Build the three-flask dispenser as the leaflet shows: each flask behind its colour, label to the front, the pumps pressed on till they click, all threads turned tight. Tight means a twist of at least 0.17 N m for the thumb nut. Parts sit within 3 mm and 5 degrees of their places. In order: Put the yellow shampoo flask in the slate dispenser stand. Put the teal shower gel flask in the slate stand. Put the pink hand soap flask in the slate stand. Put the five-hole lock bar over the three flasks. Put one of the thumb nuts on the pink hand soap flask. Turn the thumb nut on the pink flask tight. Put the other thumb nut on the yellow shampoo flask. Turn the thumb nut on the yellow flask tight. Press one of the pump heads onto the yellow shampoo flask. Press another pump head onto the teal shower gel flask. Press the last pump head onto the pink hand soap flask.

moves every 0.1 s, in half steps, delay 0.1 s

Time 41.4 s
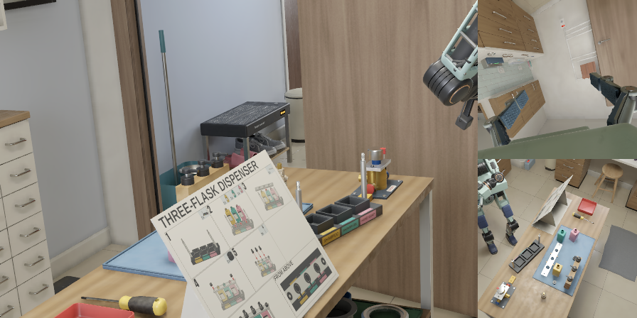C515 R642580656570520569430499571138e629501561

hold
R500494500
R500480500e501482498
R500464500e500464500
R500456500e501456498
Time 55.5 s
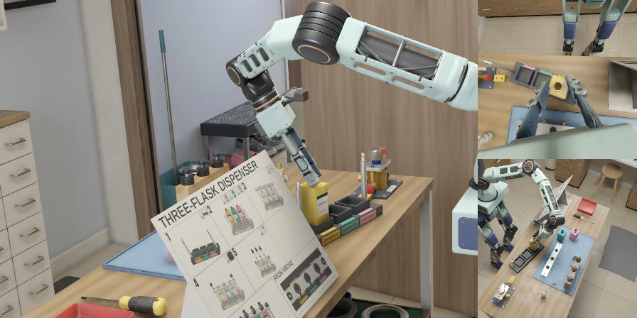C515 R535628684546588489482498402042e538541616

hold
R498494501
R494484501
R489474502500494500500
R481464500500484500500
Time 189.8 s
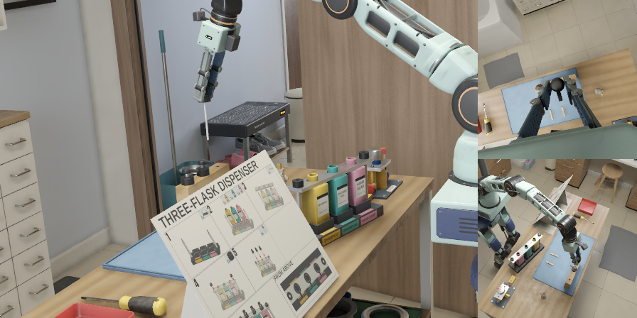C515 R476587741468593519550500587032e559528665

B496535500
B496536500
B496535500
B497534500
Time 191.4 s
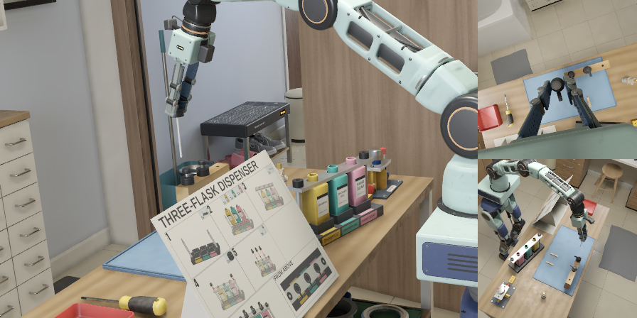C515 R461587705468593519550500587032e544528628

R519504496500502500500
R542510489500504500500
R575510477500506500500
R598510470500510500500
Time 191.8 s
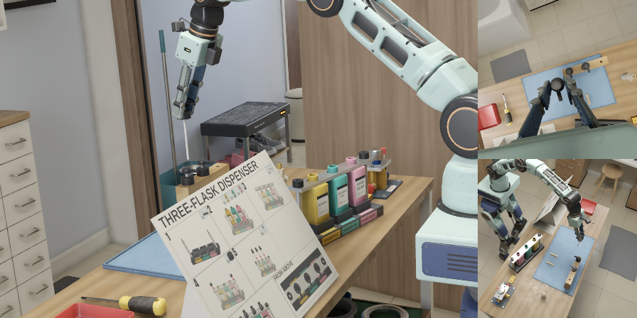C515 R467589703468593520551500586032e547522625

R619508465500510500500
R626506462499510498500
R629504463498512497500
R631502462498512497500
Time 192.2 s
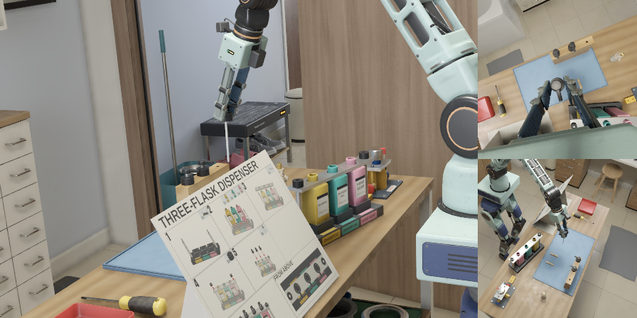C515 R493590696468592523558500581032e563503613

R631502462498512497500
R625504463496512498500
R617510466496512498500
R607516469497510499500
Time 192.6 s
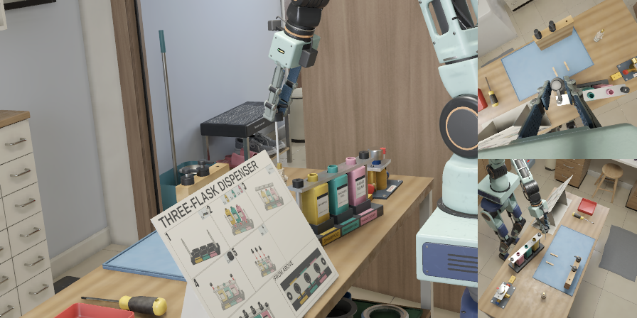C515 R521591688471592526566500576032e579493600

R582516477499508498500
R550512487
R522508494498502497500
hold
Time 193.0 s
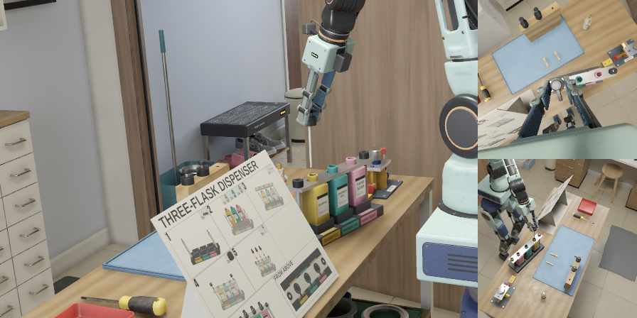C515 R537594683472592527569500572032e588489593

hold
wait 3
R501500502
hold
hold
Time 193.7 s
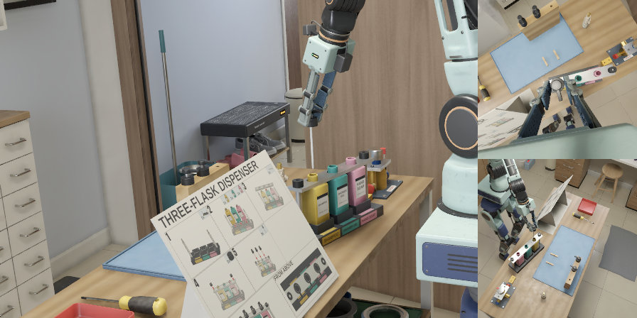C515 R537594683473592527569500572032e588489593

hold
R499508498
R497516499501502502500
R496530498
R497540499
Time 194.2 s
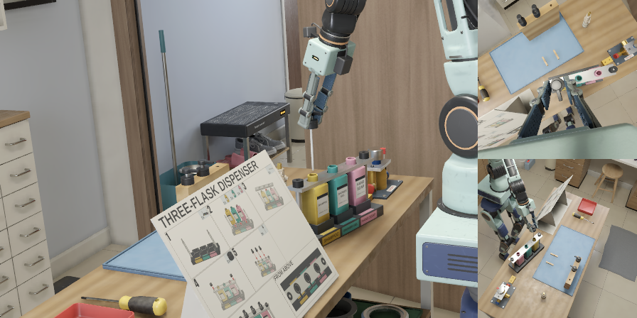C515 R537595683473592527570500572032e587490594

R497550499
R500556500
R499556498
R499552498
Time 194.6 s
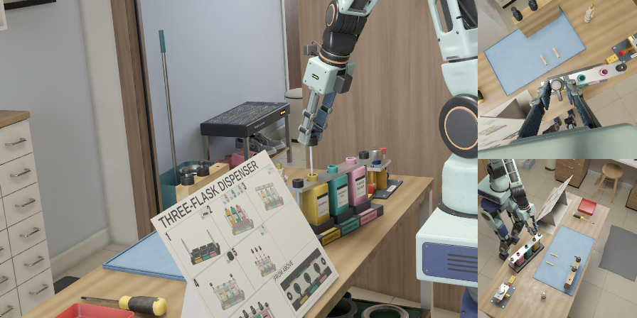C515 R536606683473592527570500571032e584491598

R500544500
R500536500
R501544497497500499500
R502550499
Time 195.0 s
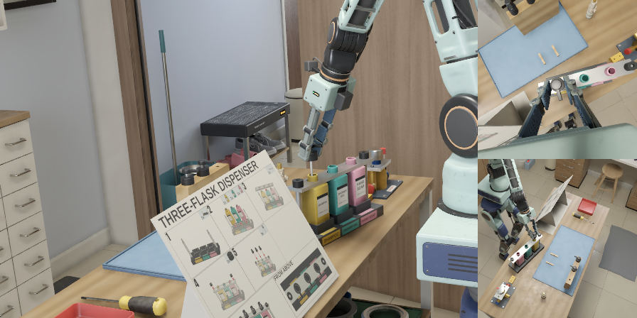C515 R536613683472592528570500571032e582493603

R499542498
R501534497
hold
hold
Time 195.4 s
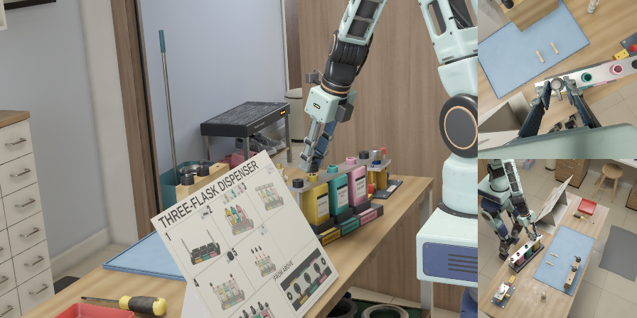C515 R536621683472592528570500571032e581495607

hold
R501512497
R502514499
R502520499
R503526498
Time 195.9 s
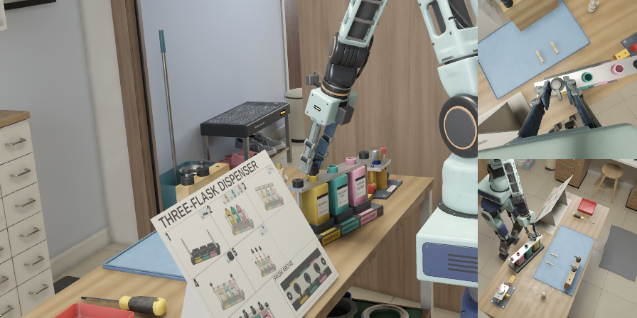C515 R536621683472592528570500571032e581495608

R503532498
R501536497
R500534500
R500528500
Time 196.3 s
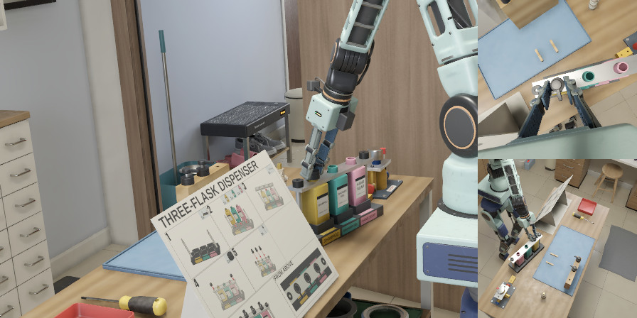C515 R537625683472592528570500571032e580496610

hold
hold
R502518499499500498500
R502510499
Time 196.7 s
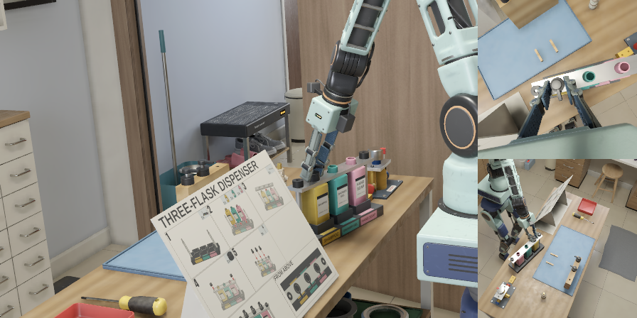C515 R537626683472592528570500571032e580496611

R500502500
R500496500500500500500
hold
hold
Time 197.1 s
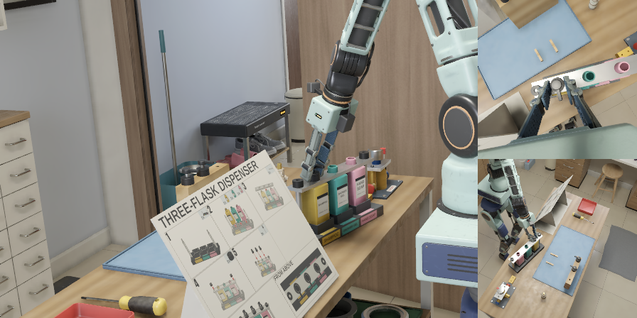C515 R537625683472592528570500571032e581496610

R498496501
hold
R498496501500500500515
hold
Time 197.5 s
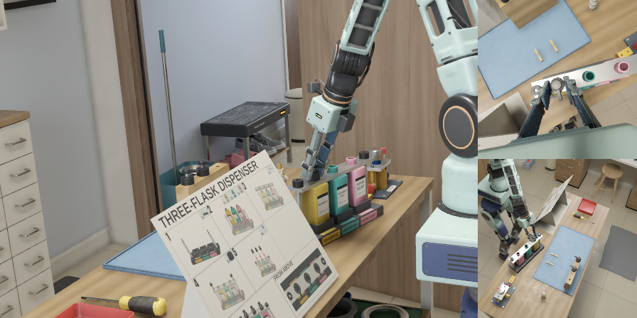C515 R537625683472592528570500571032e581496610

hold
hold
R502500499
R502492496
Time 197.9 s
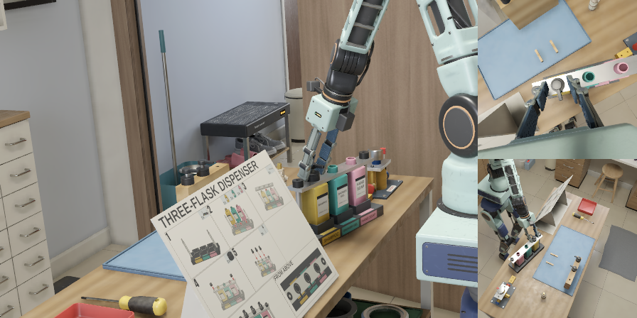C515 R537625683472592528570500571047e581496610

R504480495
R502460496
R495446499
R466450513501500502500
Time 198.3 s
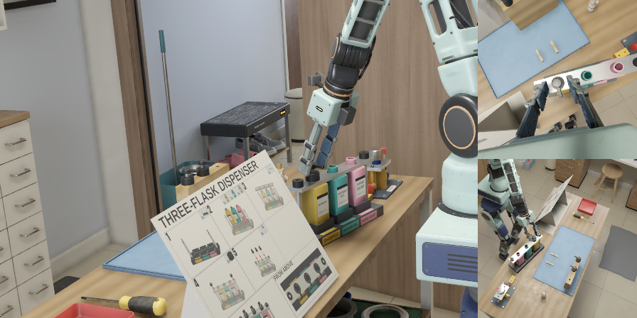C515 R537620683472592528570500571047e582494606

R435464532
R407484548500498500500
R391496555501498502500
R386500558
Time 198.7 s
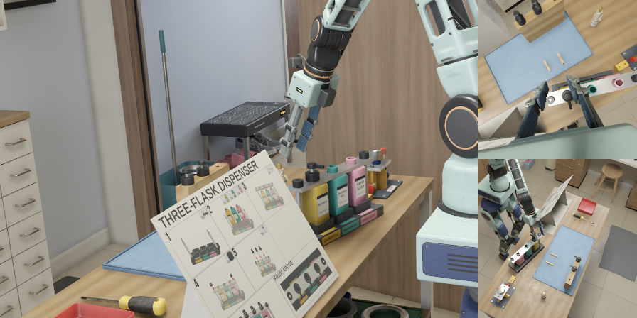C515 R524611689471591528570500572047e577495606

R384500559504498502500
R386500558
R386502558
R388506557503498505500
